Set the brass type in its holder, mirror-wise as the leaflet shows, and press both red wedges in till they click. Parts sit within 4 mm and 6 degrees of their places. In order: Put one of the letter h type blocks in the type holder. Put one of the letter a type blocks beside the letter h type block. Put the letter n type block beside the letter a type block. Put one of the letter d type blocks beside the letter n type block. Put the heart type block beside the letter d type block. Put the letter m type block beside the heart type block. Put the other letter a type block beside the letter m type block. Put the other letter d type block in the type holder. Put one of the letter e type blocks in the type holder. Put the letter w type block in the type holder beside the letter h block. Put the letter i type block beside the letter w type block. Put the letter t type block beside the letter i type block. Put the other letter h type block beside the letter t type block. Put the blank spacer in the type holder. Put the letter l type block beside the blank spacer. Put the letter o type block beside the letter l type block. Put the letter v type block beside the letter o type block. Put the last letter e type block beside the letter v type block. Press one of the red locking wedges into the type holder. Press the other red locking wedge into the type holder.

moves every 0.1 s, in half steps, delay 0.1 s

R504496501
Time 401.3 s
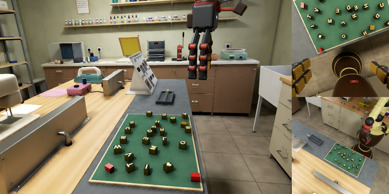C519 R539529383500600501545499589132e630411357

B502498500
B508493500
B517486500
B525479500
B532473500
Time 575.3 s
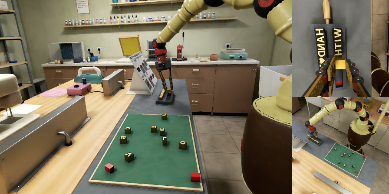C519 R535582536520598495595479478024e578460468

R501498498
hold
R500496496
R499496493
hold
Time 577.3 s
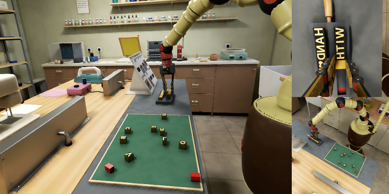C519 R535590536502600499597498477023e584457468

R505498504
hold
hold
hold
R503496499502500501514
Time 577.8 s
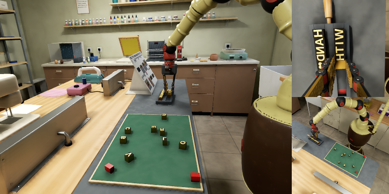C519 R536590537500600499597500477024e585457468

R503496499502500501508
hold
hold
hold
hold
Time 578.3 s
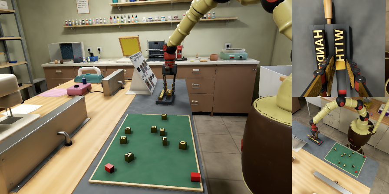C519 R536590537499600500597501477032e585456468

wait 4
R501496498
hold
R501494498
hold
hold
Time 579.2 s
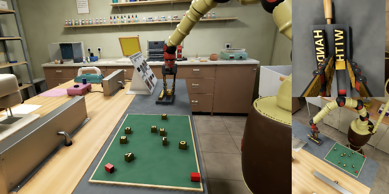C519 R536590537499600500597501477032e585456468

hold
R501488496
R501476496
R501462498
R500456496500498500504
R498456484500496500500
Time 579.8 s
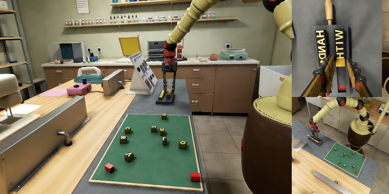C519 R536584537499600500597501478032e586453466

R496460468501492498500
R490466438501482498500
R484472410500474500500
R477480385500466500500
R475486374498460499500
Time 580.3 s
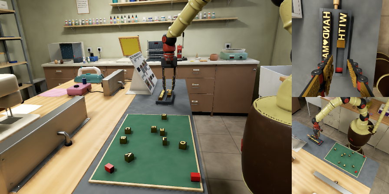C519 R533577523499600501600501492036e587445458

R475494367498458499500
R475496367498458499500
R475498367498456499500
R475498367497454501500
R475498367497452501500
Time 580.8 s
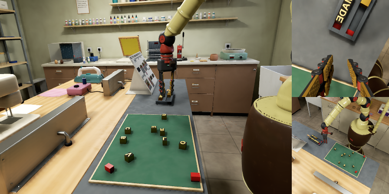C519 R526576489500600501595500530036e586436440

R475496367498452499500
R474498367498452499500
R473498369497450501500
R475498369497450501500
R476498370497448501500
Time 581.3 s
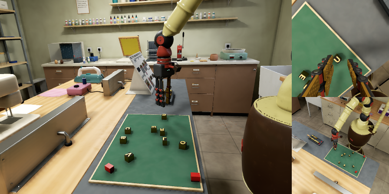C519 R518576452500600501570499571036e585430420

R476500370497448501500
R475504369497448501500
R475508369498446499500
R476512372498446499500
R478514383496452500500
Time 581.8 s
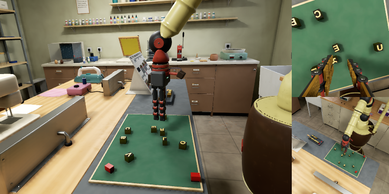C519 R512577421500600502534498594036e583430408

R480516399496460500500
R486514428497470501500
R492512456497482501500
R498506482497492501500
R501500496
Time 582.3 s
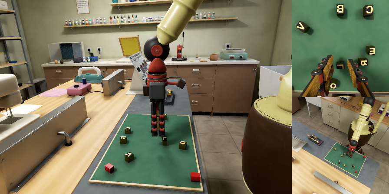C519 R508582401500600501507499600036e578432399

hold
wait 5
R504498501
hold
hold
hold
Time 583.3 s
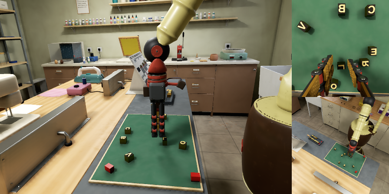C519 R508582401500600500507500600036e577433399

R516500502
R529506503
R533512503500502500500
R528516500
R519522501
R508524501500500500482
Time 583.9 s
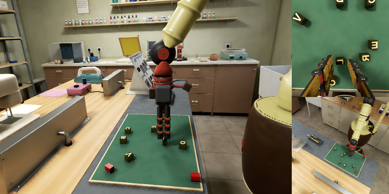C519 R514585402500600500508500600036e578433399

R504518501
R502510501
hold
hold
hold
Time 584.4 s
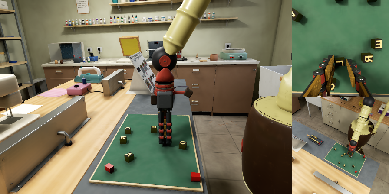C519 R514589402500600500508500600027e576435399

hold
hold
hold
R502486501
R504474501
R504460500
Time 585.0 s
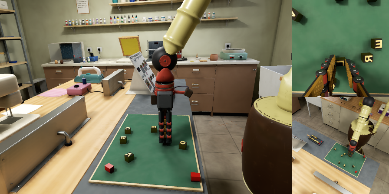C519 R514589402500600500508500600023e577434399

R506452502
R505452515500506500500
R506462533498514499500
R509472564498528499500
R513478591500538500500
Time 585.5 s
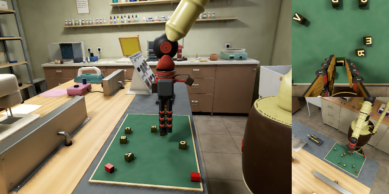C519 R515578406500600500514501599023e584429402

R518484617503550499500
R521488631505556498500
R522494638505558498500
R522496640505558498500
R522498640506558496500
